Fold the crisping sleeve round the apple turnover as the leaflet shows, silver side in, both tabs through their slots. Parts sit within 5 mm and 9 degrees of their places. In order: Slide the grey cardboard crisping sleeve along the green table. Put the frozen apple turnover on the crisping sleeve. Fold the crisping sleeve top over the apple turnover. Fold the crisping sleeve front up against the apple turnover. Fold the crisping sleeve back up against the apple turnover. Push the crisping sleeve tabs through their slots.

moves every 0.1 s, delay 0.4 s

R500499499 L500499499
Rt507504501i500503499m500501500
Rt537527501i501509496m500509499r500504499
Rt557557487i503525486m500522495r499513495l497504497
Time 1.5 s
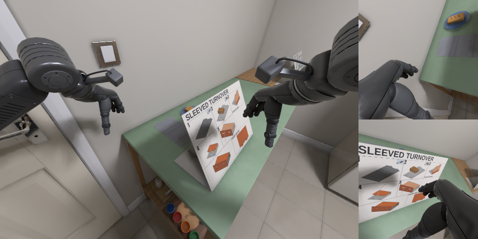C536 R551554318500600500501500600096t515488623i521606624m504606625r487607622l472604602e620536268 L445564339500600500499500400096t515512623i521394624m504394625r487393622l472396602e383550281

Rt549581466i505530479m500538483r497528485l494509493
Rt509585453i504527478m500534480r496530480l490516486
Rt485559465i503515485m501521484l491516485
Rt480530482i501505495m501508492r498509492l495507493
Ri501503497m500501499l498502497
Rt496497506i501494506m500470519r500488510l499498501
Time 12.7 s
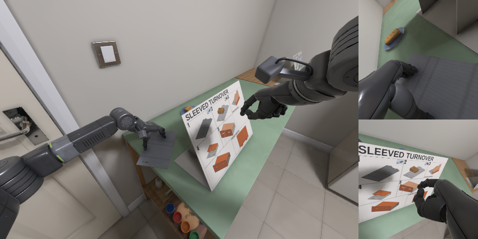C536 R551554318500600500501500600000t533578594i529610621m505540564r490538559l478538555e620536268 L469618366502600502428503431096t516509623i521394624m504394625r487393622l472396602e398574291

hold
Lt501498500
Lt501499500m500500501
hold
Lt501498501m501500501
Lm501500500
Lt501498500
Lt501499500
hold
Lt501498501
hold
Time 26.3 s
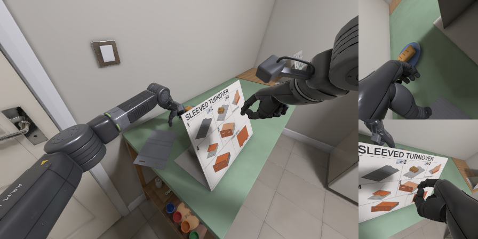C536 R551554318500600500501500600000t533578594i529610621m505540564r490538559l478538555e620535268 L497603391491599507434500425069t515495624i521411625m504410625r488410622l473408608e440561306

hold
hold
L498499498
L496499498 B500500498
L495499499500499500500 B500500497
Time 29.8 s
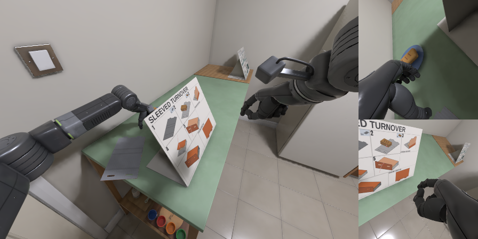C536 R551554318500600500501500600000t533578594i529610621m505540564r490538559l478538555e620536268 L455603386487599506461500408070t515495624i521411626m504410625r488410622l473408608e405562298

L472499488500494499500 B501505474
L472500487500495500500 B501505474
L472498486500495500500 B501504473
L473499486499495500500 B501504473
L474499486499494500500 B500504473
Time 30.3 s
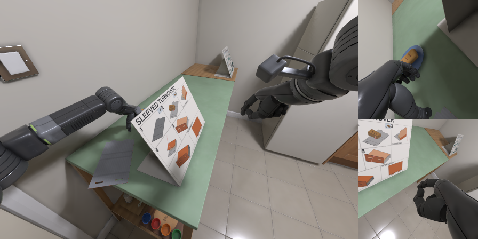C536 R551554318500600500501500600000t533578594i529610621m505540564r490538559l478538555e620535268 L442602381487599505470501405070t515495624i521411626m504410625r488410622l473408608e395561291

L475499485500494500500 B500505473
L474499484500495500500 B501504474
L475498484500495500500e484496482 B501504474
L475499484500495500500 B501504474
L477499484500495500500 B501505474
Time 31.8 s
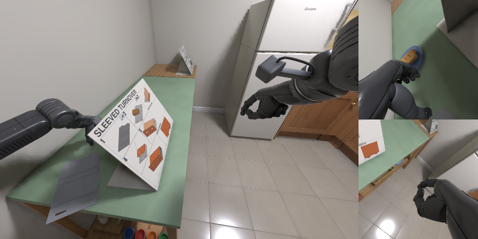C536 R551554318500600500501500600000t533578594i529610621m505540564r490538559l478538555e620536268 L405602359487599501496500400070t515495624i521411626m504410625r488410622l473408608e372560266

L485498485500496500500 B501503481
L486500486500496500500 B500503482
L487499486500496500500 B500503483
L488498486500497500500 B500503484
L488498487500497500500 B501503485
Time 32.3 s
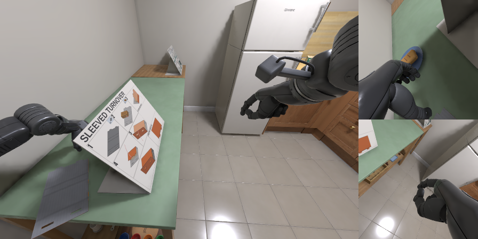C536 R551554318500600500501500600000t533578594i529610621m505540564r490538559l478538555e620536269 L396602352487599500503501400070t515495624i521411626m504410625r488410622l473408608e367560257

L489499488500497500500 B501502486
L491499489500497500500 B500502487
L492499489 B500502488
L493498489500498501500 B500502488
L493498490500498500500 B500502490
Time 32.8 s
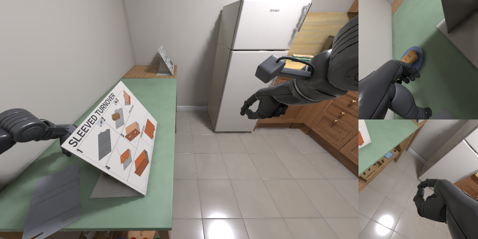C536 R551554318500600500501500600000t533578594i529610621m505540564r490538559l478538555e620536269 L389603345487599499509501400070t515495624i521411626m504410625r488410622l473408608e365559250

L494499492499498500500 B500502491
L494498493500498500500 B501501492
L496499494 B501501493
L497498495500499500500 B500501494
L498498495500499500500 B500501496
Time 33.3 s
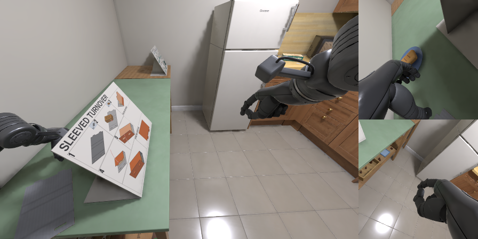C536 R551554318500600500501500600000t533578594i529610621m505540564r490538559l478538555e620536268 L385603340486599499513501401070t515495624i521411626m504410625r488410622l473408608e363558244

L498498496 B500500497
L499499497 B500500498
hold
hold
hold
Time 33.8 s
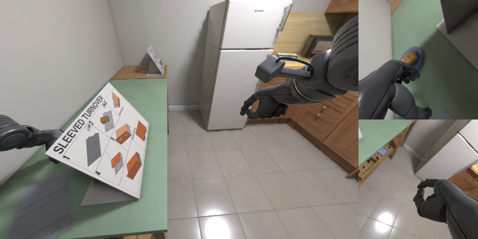C536 R551554318500600500501500600000t533578594i529610621m505540564r490538559l478538555e620536268 L382603338487599498516500401070t515495624i521411626m504410625r488410622l473408608e363558241

L491498520
L481498541
L476498553500499500500
L475498554
L475497554
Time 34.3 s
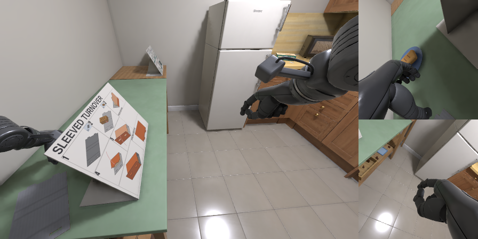C536 R551554318500600500501500600000t533578594i529610621m505540564r490538559l478538555e620536269 L381603340486599498516501401070t515496624i521411626m504410625r488410622l473408608e363558243

L476497553
L477497550e528498549
L478496548501499501500
L484496534
L493498517
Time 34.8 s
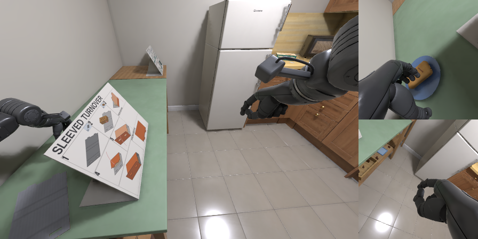C536 R551554318500600500501500600000t533578594i529610621m505540564r490538559l478538555e620536268 L370602363487599497517500401070t515496624i521411626m504410625r488410622l473408608e369561260

hold
hold
hold
L501510498500501501500
L501520497
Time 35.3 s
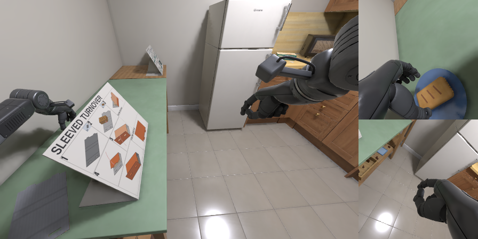C536 R551554318500600500501500600000t533578594i529610621m505540564r490538559l478538555e620535268 L362602380487599497517500402070t515496624i521411626m504410625r488410622l473408608e382559280

L500524497
L500520498
L501518499
L501516499
L501510499
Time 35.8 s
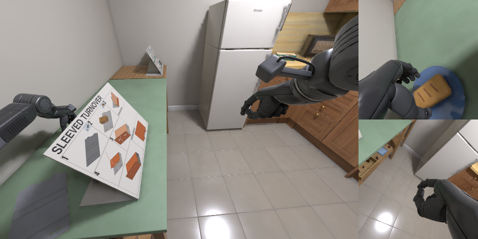C536 R551554318500600500501500600000t533578594i529610621m505540564r490538559l478538555e620535268 L362607379486599498517500401070t515496624i521411626m504410625r488410622l473408608e382561279

hold
hold
Lt500496500i500501500m500503500r500503500l500506501
Lt500491500i500507500m500508500r500508500l500511501
Lt500487500i500511500m500512500r500512500l500512501
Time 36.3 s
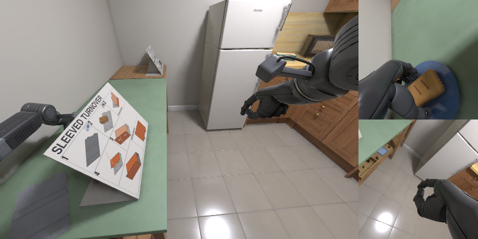C536 R551554318500600500501500600000t533578594i529610621m505540564r490538559l478538555e620535268 L362615379486599498517500401070t515496624i521411626m504410625r488410622l473408608e382565279

Li500510500m500511500r500511500l500505500
L501499499t500501500i500504500m500501500r500505500l500503500
Lt500498500i500500499m500500499r500500499
Lt500495499r500500499
Lt500494500i500501500m500502500l500501500
Lr500499501
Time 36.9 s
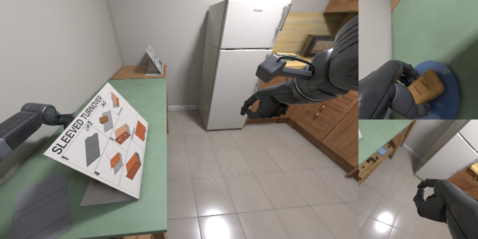C536 R551554318500600500501500600000t533578594i529610621m505540564r490538559l478538555e620535268 L362615379486599498517500401052t515487624i521419626m504420626r488420622l473421609e382565279

Ll500501500
hold
Lr500501500
hold
hold
L501498500
hold
Lt500495500i500502500m500503500l500501500
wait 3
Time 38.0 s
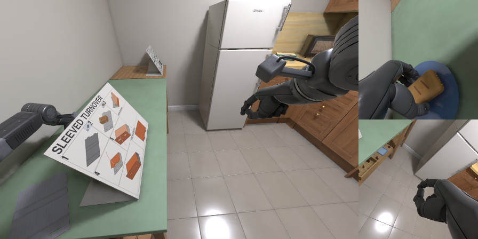C536 R551554318500600500501500600000t533578594i529610621m505540564r490538559l478538555e620536268 L362615379486599498517500401050t515486625i521420626m504420626r487420622l473423609e382565279

L501497499
L501493499
L501483499
L501473497
L505474489
L510481478
L514490468t499495499i500503500m500504499r500501500l500502500
L517495461e476496464
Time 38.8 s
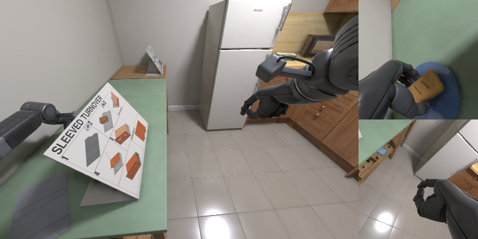C536 R551554318500600500501500600000t533578594i529610621m505540564r490538559l478538555e620535268 L362613379486599498517500401049t515485625i521421626m504421626r487420622l473424609e382564279

L519499458e478496463
L520499456e480494461
L520499457
L519498458
L519499458
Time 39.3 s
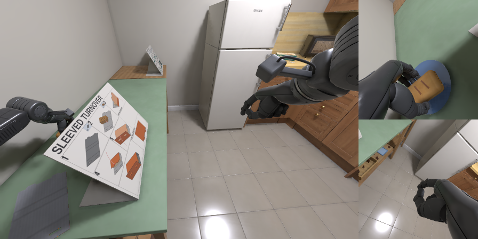C536 R551554318500600500501500600000t533578594i529610621m505540564r490538559l478538555e620536268 L367605369485599498517501401048t515484624i521421626m504422626r487421622l473425609e373562267

L518499461
L513499473
hold
hold
hold
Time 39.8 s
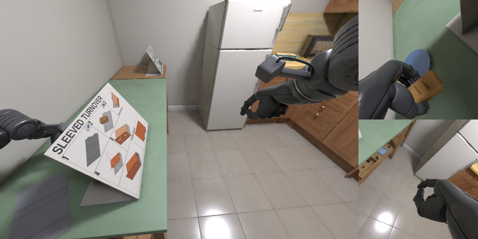C536 R551554318500600500501500600000t533578594i529610621m505540564r490538559l478538555e620536268 L376606348485599499517501401047t515484624i521422626m504422626r487421622l473426609e365560249

hold
hold
L502498500 B500500501
L503498502 B500500503
L504498503500501500500t501496500r500501500 B500499504
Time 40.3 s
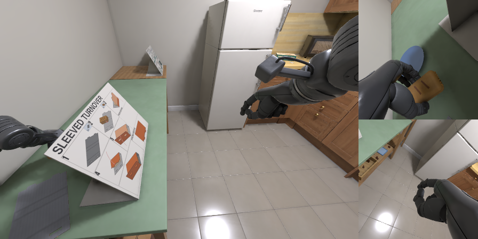C536 R551554318500600500501500600000t533578594i529610621m505540564r490538559l478538555e620536268 L379606342486599498517500401047t515484624i521422626m504422626r487421622l473426609e363559244

L505498504 B500499505
L507498505500502500500 B500499507
L508498507 B499498509
L508498508500502500500 B499498510
L509498509500502500500 B500498511
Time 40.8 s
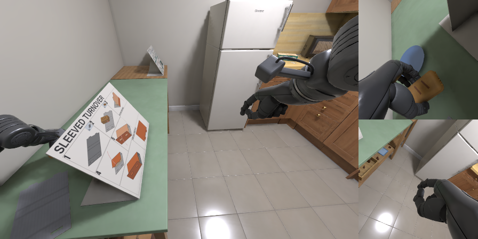C536 R552554318500600500501500600000t533578594i529610621m505540564r490538559l478538555e621536268 L380606343486599498516500401047t515484624i521422626m504422625r487422622l473426609e364559245

L511497510501503500500 B500498512
L511499511500503500500 B500497513
L513498512500503501500 B499497515
L514497513500503501500 B499497516
L516498514501504500500 B499497517
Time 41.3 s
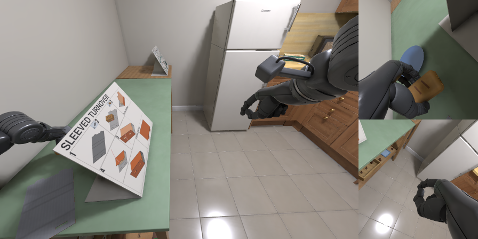C536 R551554318500600500501500600000t533578594i529610621m505540564r490538559l478538555e620536268 L383606347486599498513500401047t515484625i521422626m504422625r488422622l473426609e365560250

L516498514501504500500 B500497518
L517499515500504500500 B500497520
L518498516500504500500 B499497521
L519498516500504500500 B499496521
L520498515501505500500e509500517 B499496521
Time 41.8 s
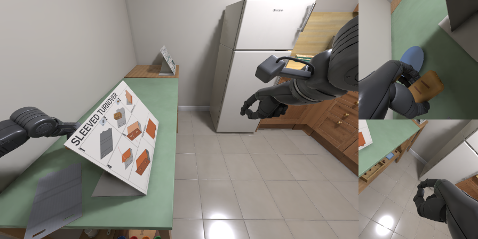C536 R551554318500600500501500600000t533578594i529610621m505540564r490538559l478538555e621536268 L390606354486599499507500400047t515484625i521422626m504422625r488422622l473426609e367561257

L522498516501505500500e511499520 B499496523
L522498517500505500500 B499496523
L522498517500505500500 B500496524
L524499517500505500500 B500495525
L525499517501505500500t499496499r500501500 B499495525
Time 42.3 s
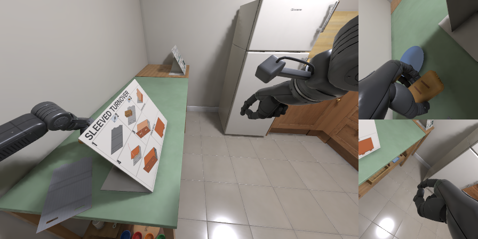C536 R551554318500600500501500600000t533578594i529610621m505540564r490538559l478538555e621536267 L399606362486599500499500400047t515484625i521422626m504423625r488422622l473426609e372562266

L526498516501505500500 B499495525
L526497515501506500500 B499496526
L525498515500506500500 B499496526
L526499516500505500500 B499495526
L527498516500505500500 B499495526
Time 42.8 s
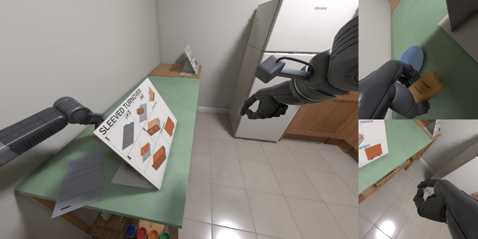C536 R551554318500600500501500600000t533578594i529610621m505540564r490538559l478538555e621536267 L410606370486599501491500400047t515484624i521422626m504423625r488422622l473426609e378563275

L528498515501505500500e519498519 B499495527
L528498514501506500500 B499496526
L527498513501506500500 B499495526
L528498513500506500500 B499495526
L527498512500505500500 B499495526
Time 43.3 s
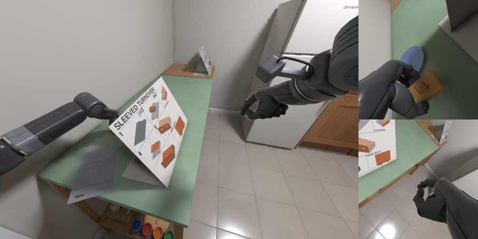C536 R551554318500600500501500600000t533578594i529610621m505540564r490538559l478538555e620536267 L423606378486599502481500402047t515484624i521422626m504423625r488422622l473426609e387564285

L528498511500505500500 B500496525
L527499510501505500500 B500496525
L526498510501505500500 B499496524
L525498509500505500500 B499496524
L526497508500505500500 B499496523
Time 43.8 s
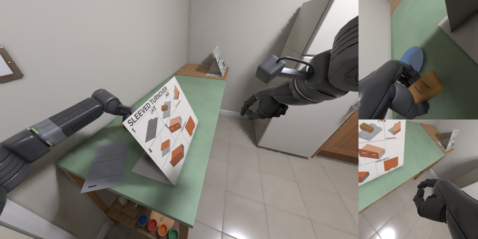C536 R551554318500600500501500600000t533578594i529610621m505540564r490538559l478538555e620536267 L437606385486599504472500404047t515484624i521422626m504423625r488422622l473426609e397564293

L525498508500505500500 B499496523
L524500508501504500500e520498510 B499496522
L522498507501504500500e519496509 B500496521
L522498506500504500500 B500496520
L521499505500504500500 B499497518
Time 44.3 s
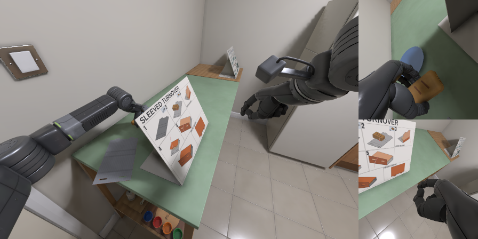C536 R551554318500600500501500600000t533578594i529610621m505540564r490538559l478538555e620536267 L450606390487599505464500407047t515484624i521422626m504423625r488422622l473426609e407564299

L520499504500504500500 B499497518
L518498503501503500500 B499497517
L517498503501503500500 B500497516
L517499503500503500500 B500498514
L515498503500503500500 B500498512
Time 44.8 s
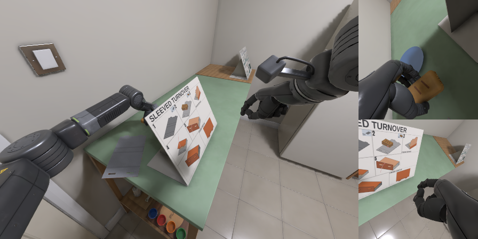C536 R551554318500600500501500600000t533578594i529610621m505540564r490538559l478538555e620535267 L461606394487599506457500410047t515484624i521422626m504423625r488422622l473426609e416563302

L512498502500502499500 B499498511
L511498501501502500500 B499498510
L509498500500502500500 B499498509
L509498500500502500500 B500498508
L506498501 B500499507
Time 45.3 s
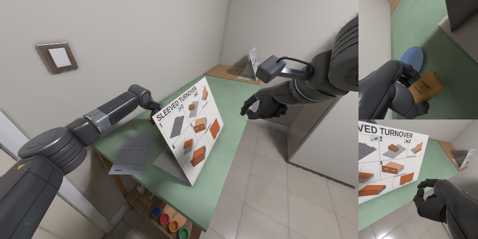C536 R551554318500600500501500600000t533578594i529610621m505540564r490538559l478538555e620535267 L470606396487599507453500412047t515484624i521422626m504423625r488422622l473426609e424563304

L505499500500501500500 B500499505
L503499500 B500500503
hold
hold
hold
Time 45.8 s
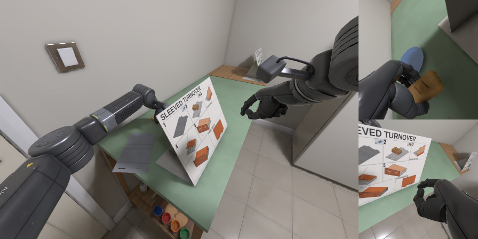C536 R551554318500600500501500600000t533578594i529610621m505540564r490538559l478538555e620535268 L474606397487599507450500413047t515484624i521422626m504423625r488422622l473426609e428562305

L488499484500496500500
L477500470500492500500
L468501460500489500500
L470500459500489499500
L471501460500489499500
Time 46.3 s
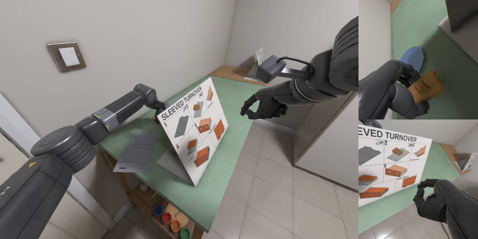C536 R551554318500600500501500600000t533578594i529610621m505540564r490538559l478538555e620535268 L475606397487599507450500413047t515484624i521422626m504423625r488422622l473426609e429562305

L473501460499489500500
L475501459499489500500e465500479
L479500457499489500500e469498480
L483500455499488500500e472499480
L487500454499488500500e477500482
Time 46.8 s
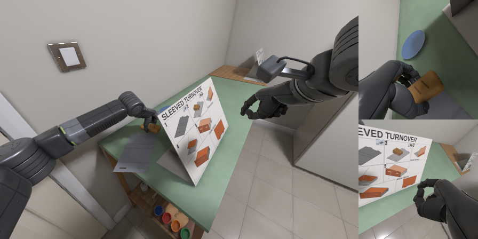C536 R551554318500600500501500600000t533578594i529610621m505540564r490538559l478538555e620536268 L460607377487599505468501405047t515484624i521422626m504423625r488422622l473426609e402566296

L489501452499487500500
L491501455499488500500
L495500469499492500500
hold
hold
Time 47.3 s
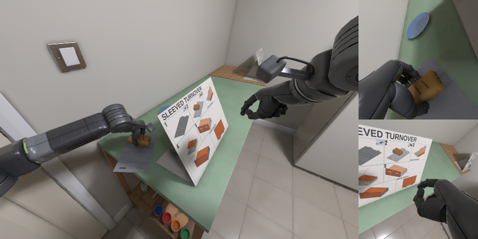C536 R551554318500600500501500600000t533578594i529610621m505540564r490538559l478538555e620536268 L452607358486599503485501401047t515484624i521422626m504423625r487422622l473426609e391565288

hold
L500509499500502500500
L500519498500504500500
L500522498
L500515499t500497500m500502500
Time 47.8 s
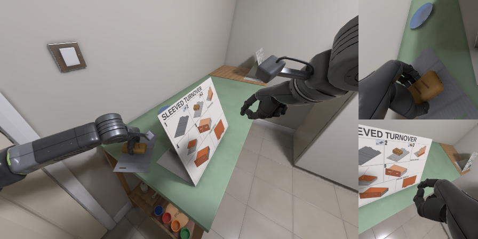C536 R551554318500600500501500600000t533578594i529610621m505540564r490538559l478538555e620536268 L450608348486599501494500400047t515484624i521422626m504423625r487422622l473426609e386566284

L500507499t500499500i500501500m500501500
L500502499t500501500i500499500m500499500r500499500l500499500
Lt500501500i500498500m500498500r500498500l500498500
Lt500502500i500497500m500498500r500497500l500497500
Lt500502500i500497500m500497500r500497500l500497500
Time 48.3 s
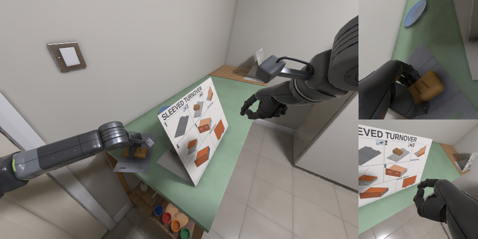C536 R551554318500600500501500600000t533578594i529610621m505540564r490538559l478538555e620536268 L450615348486599501491500400047t515484624i521422626m504423626r488422622l473426609e386569283

Lt500505500i500495500m500494500r500494500l500493500
Lt500510500i500491500m500490500r500490500l500488500
hold
Lt500505500l501495499
Ll500497499
hold
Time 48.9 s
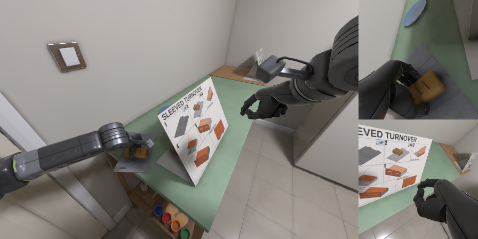C536 R551554318500600500501500600000t533578594i529610621m505540564r490538559l478538555e620536268 L450616348486599501491500400055t515488624i521418626m504418626r487418622l472421609e386570283

hold
hold
hold
hold
L499500499
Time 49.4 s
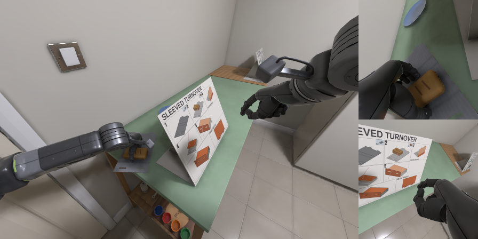C536 R551554318500600500501500600000t533578594i529610621m505540564r490538559l478538555e620536268 L450616348486599501491500400071t515496624i521410626m504410626r487410622l473410609e386570283

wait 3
L499494499
L499487500
L499478506500500499500
L498474514499499498500e504486507
L496481530497499497500
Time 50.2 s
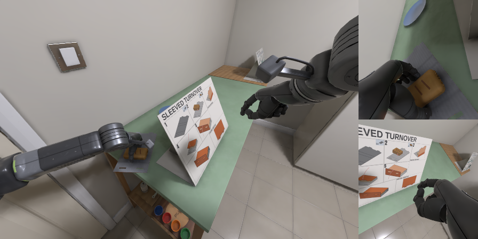C536 R551554318500600500501500600000t533578594i529610621m505540564r490538559l478538555e620536268 L450616348486599501491500400071t515496624i521410626m504410626r487410622l472409609e386570282

L495492543496498495500
L494500551496498494500
L493501554496498494500
L493502554497498494500
L494501549497498495500
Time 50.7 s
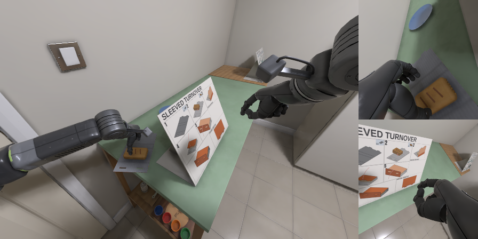C536 R551554318500600500501500600000t533578594i529610621m505540564r490538559l478538555e620536268 L449607353488599499492498400071t515496624i521410626m504410626r487410622l472409609e387565285

L496501531499498497500
L499499513
hold
hold
L499499499500500500500
